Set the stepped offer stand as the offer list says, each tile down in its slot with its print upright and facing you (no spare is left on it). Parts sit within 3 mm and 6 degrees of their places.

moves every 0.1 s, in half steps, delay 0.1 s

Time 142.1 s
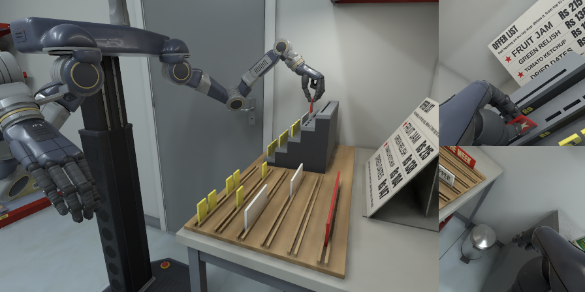C517 R436551344500600500588500453096t515488623i521606624m504606625r487607622l472604602e371556385 L593531505506600496412507546001t515463625i524446626m507446626r490457556l478458551e516533546

L554498596e503470517
L552500597e507466515
L554500596499498498500e511460510
L551502593e515454505
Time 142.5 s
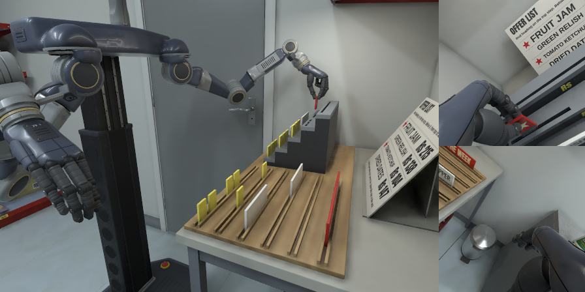C517 R436551344500600500588500453096t515488623i521606624m504606625r487607622l472604602e371556385 L606532526506600496412507546001t515463625i524446626m507446626r490457556l478458551e517526550

L546506584e514452500
L533514560
L518518536
L508512516
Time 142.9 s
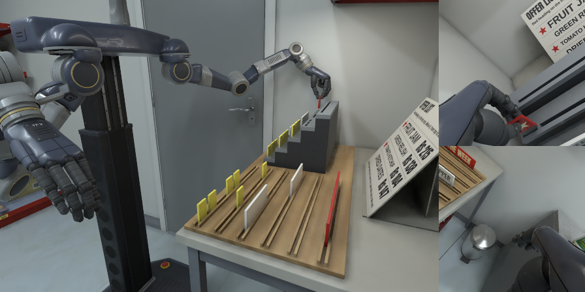C517 R436551344500600500588500453096t515488623i521606624m504606625r487607622l472604602e371556385 L615534542507600495411508546001t515463625i524446626m507446626r490457556l478458551e520517551

hold
hold
hold
hold
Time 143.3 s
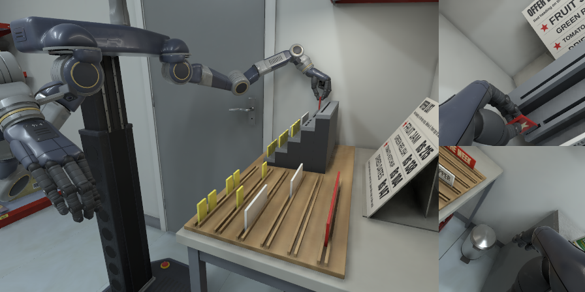C517 R436551344500600500588500453096t515488623i521606624m504606625r487607622l472604602e371556385 L616535543507600496411508546001t515463625i524446626m507446626r490457556l478458551e520516550

hold
L496498498
hold
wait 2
L496498498
